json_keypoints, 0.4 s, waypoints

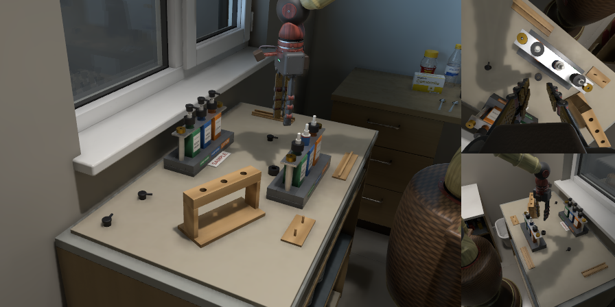R 486 224 196, -1 -1 -100, -87 50 0, 40. Base. Camera -242 1075 655, 66 -59 -47, -66 -75 3
{"arm": {"points": [486.8, 225.2, 315.6, 511.9, 208.7, 195.7, 459.9, 238.5, 195.7]}, "base": [0.0, 0.0, 0.000]}

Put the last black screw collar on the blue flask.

{"arm": {"points": [493.9, 238.3, 181.4, 517.6, 220.1, 61.3, 469.9, 256.6, 61.4]}, "base": [-0.1, 0.0, 0.000]}
